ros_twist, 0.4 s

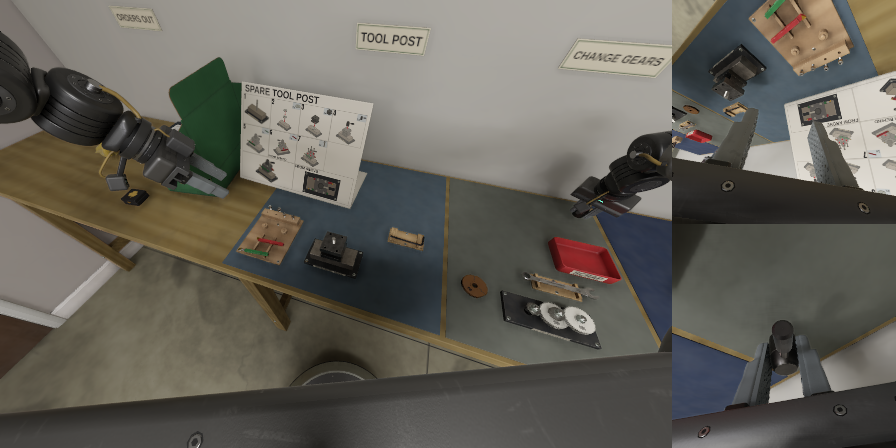R 527 -794 44, 22 -35 -91, 84 54 -1, 25. L 504 209 245, 17 -55 -82, 96 29 0, 50. Base. Head -4 51. Camera 126 -7 558, 62 -5 -78, -8 -100 0

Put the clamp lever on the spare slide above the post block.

right_twist: {linear: {x: -0.025, y: 0.226, z: 0.073}, angular: {x: 0.04, y: 0.29, z: 0.62}}
right_gripper: {position: 0.000}
left_twist: {linear: {x: 0.000, y: 0.000, z: 0.000}, angular: {x: 0.00, y: 0.00, z: 0.00}}
left_gripper: {position: 0.050}
cmd_vel: {linear: {x: 0.000, y: 0.000}, angular: {z: 0.000}}
head: {pan: 0.00, tilt: 0.00}
